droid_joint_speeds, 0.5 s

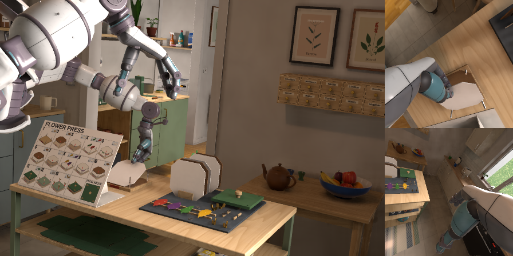R joints 96 105 -40 124 -79 88 -157, 393 -514 532, 1 -1 -100, 100 0 1, 119, tips 21 -14 152, 30 130 154, 6 130 155. L joints 115 60 -121 91 107 -79 72, 595 384 95, -61 -51 -61, -35 -52 78, 0, tips 22 -49 153, 25 -70 155, 9 -56 79. Torso joints 533. Base. Camera 69 -1783 687, 34 92 -18, 94 -33 8

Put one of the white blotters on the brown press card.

[0.00, 0.00, 0.00, 0.00, 0.00, 0.00, 0.00, 0.00, 0.000, 0.000, 0.000, 0.000, 0.000, 0.000, 0.000, 0.000, 0.000, -0.07, 0.02, -0.01, 0.12, -0.39, 0.22, 0.24, 0.92, -0.001, 0.024, 0.000, -0.002, -0.020, 0.001, 0.000, 0.002, 0.016, 0.000, 0.000, 0.000, 0.000]
